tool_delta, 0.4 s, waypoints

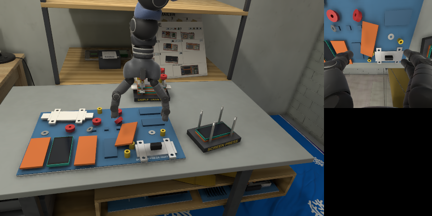R -40 408 630, -1 98 -18, 99 3 11, 137, tips 0 -80 177, 15 79 178, -15 79 179. Base. Camera 522, 4 52 85, 100 -7 0

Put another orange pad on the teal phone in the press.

R507483516484488421501t500500500i500501501m500500500
